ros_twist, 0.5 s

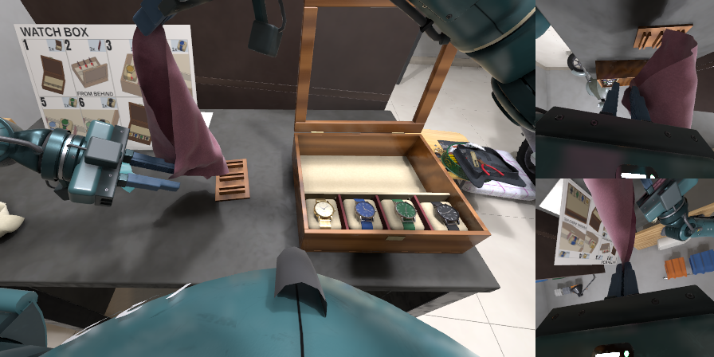R 407 177 351, 22 82 -53, -96 28 3, 2. L 339 191 146, 28 -79 -54, 95 14 29, 20. Base. Head 6 49. Camera 107 8 428, 66 7 -75, 10 -100 0

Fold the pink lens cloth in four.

right_twist: {linear: {x: 0.000, y: 0.000, z: 0.000}, angular: {x: 0.00, y: 0.00, z: 0.00}}
right_gripper: {position: 0.000}
left_twist: {linear: {x: 0.008, y: -0.003, z: 0.000}, angular: {x: 0.00, y: 0.00, z: 0.00}}
left_gripper: {position: 0.000}
cmd_vel: {linear: {x: 0.000, y: 0.000}, angular: {z: 0.000}}
head: {pan: 0.00, tilt: 0.00}
